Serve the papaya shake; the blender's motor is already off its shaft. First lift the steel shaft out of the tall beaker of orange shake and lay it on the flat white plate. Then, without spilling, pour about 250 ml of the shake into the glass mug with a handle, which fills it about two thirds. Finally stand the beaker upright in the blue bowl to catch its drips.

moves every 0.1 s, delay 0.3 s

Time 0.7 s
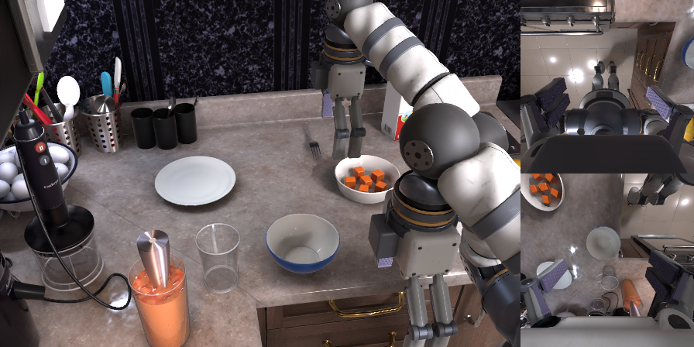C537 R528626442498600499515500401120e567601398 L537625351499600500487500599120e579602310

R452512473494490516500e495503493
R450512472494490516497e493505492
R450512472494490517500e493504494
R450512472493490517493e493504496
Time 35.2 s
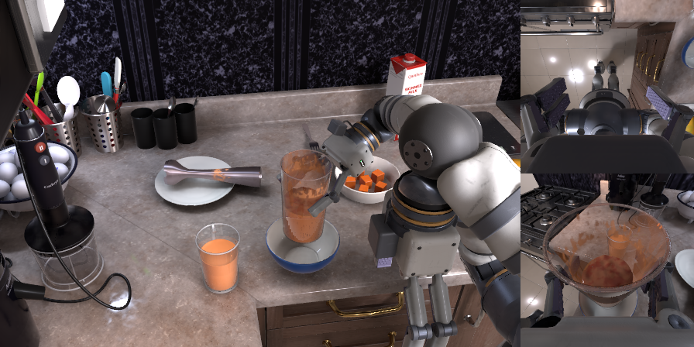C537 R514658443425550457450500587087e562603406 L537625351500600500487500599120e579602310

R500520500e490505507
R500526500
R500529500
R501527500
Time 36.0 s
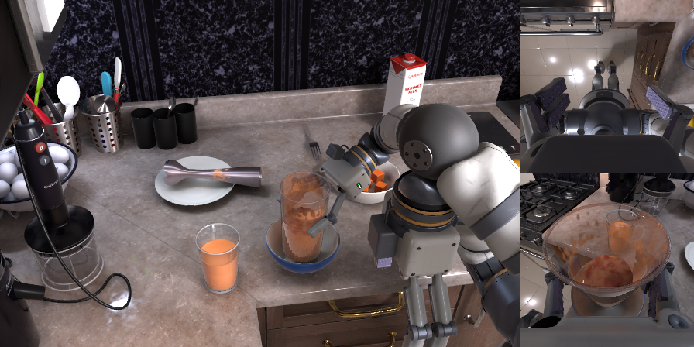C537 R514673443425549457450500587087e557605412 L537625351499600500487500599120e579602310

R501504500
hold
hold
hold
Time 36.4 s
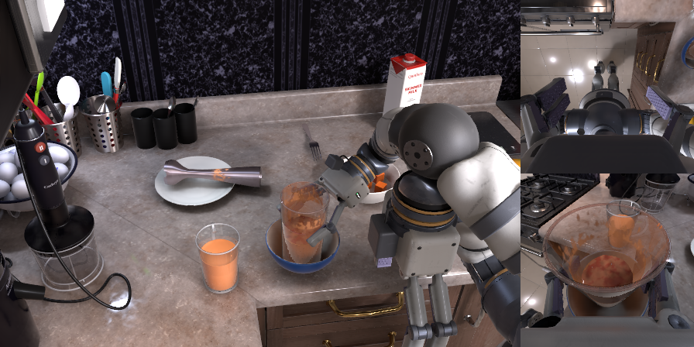C537 R514677443425550457450500587087e555607415 L537625351499600500487500599120e579602310

R500499500
hold
hold
hold
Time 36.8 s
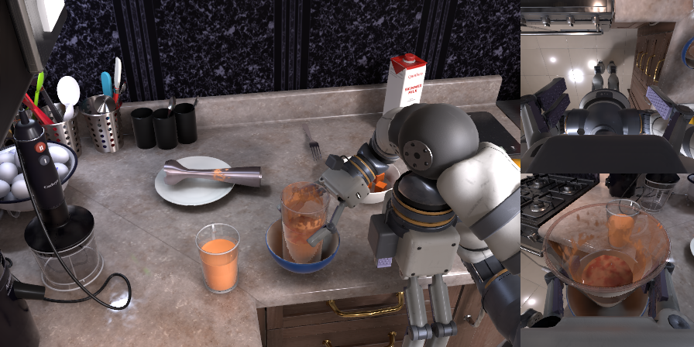C537 R515678443425550457450500587087e555607415 L537625351500600500487500599120e579602310

R500500499500500501532
hold
R500500500500500500500
hold
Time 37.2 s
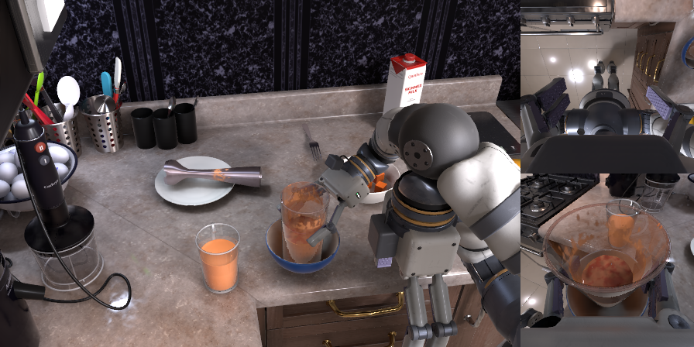C537 R514678443425550457450500587087e555607415 L537625351499600500487500599120e579602310

R500500500
hold
R502499500
R505497502e498501500
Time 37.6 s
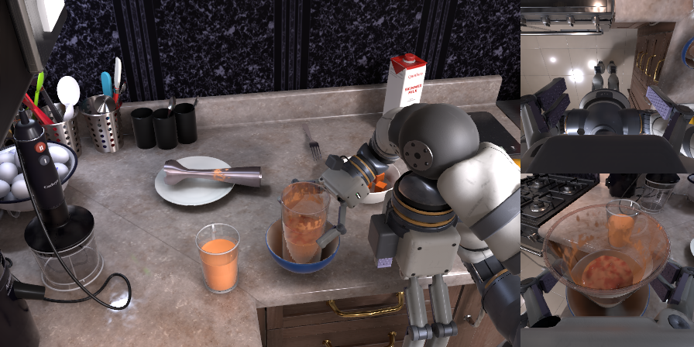C537 R514678443425550457450500587120e555607415 L537625351499600500487500599120e579602310

R510494505e495503499
R516489510e498502502
R521485513e505497505
R525479515e513492508
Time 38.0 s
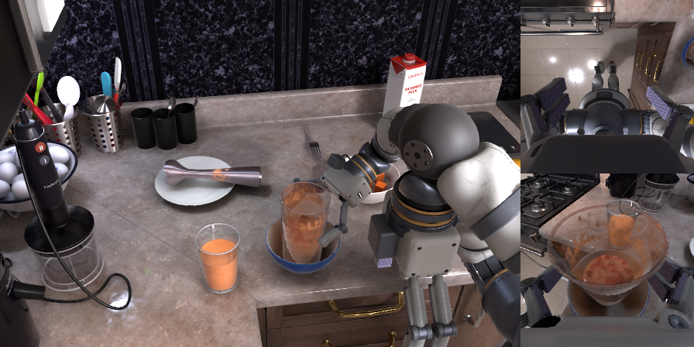C537 R516677444425550457450500587120e555607415 L537625351499600500487500599120e579602310

R526475514e517489507
R525470514e518489504
R521465512
R517460510
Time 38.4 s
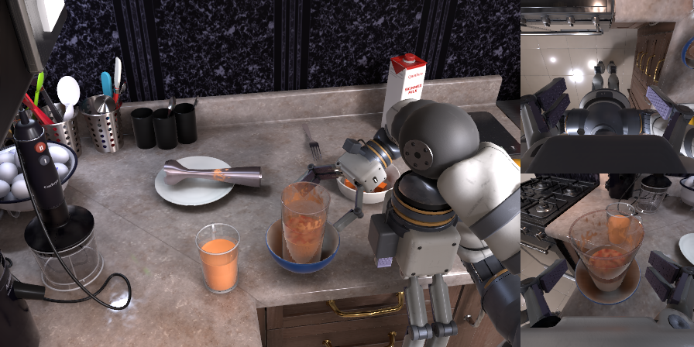C537 R524670449425550457451500587120e556606416 L537625351499600500487500599120e579602310

R514461508
R510470506
R506481504
R502491502
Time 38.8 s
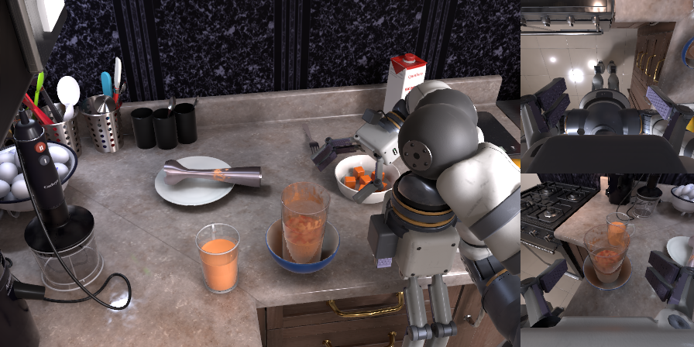C537 R532657453425550457451500587120e564602417 L537625351500600500487500599120e579602310

hold
R500499500
hold
hold
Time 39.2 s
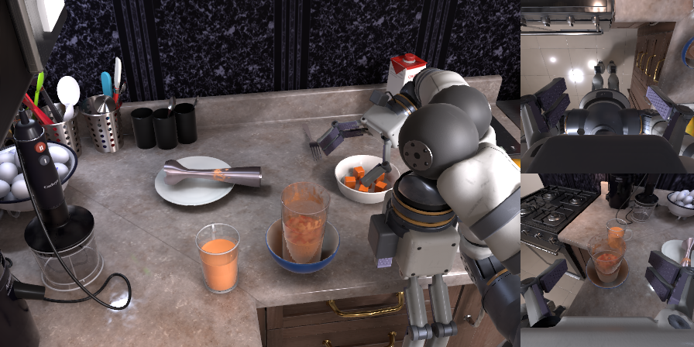C537 R534650454425550457450500587120e568600416 L537625351500600500487500599120e579602310

hold
hold
hold
hold
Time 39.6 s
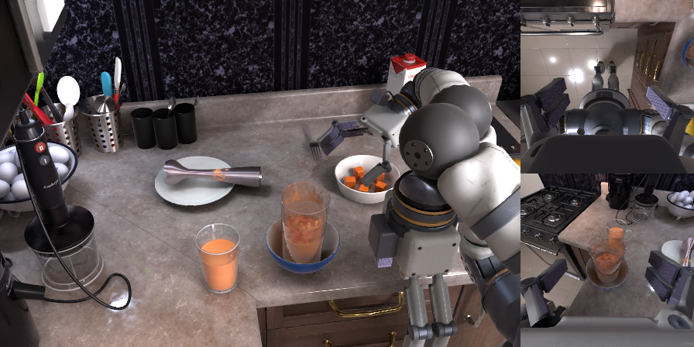C537 R534650454425550457450500587120e568600416 L537625351499600500487500599120e579602310

hold
hold
hold
hold
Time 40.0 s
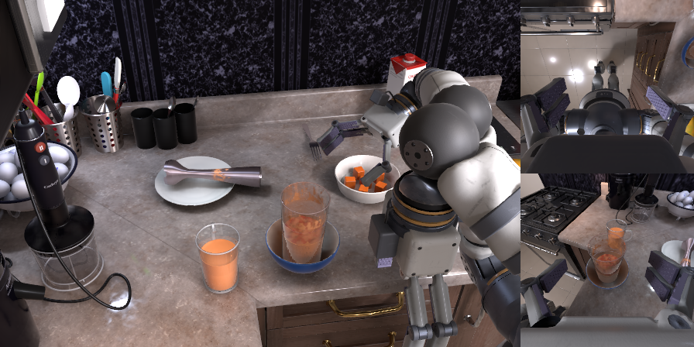C537 R534650454425550457450500587120e568600416 L537625351499600500487500599120e579602310

hold
hold
hold
hold
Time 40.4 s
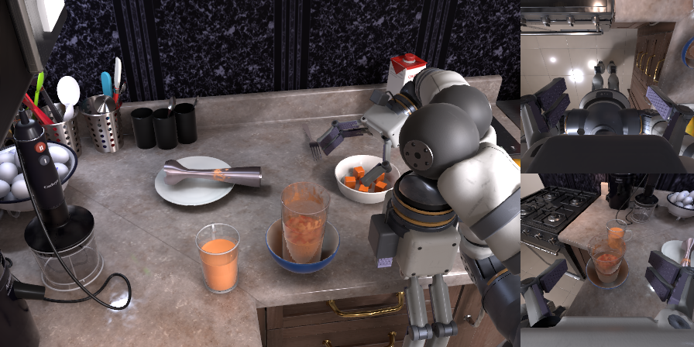C537 R534650454425550457450500587120e568600416 L537625351499600500487500599120e579602310

hold
hold
hold
hold
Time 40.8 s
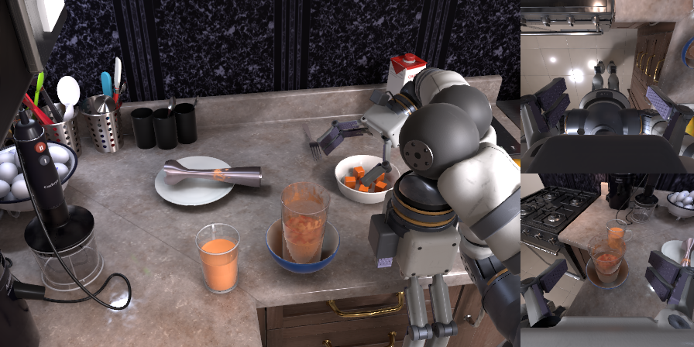C537 R534650454425550457450500587120e568600416 L537625351499600500487500599120e579602310

done
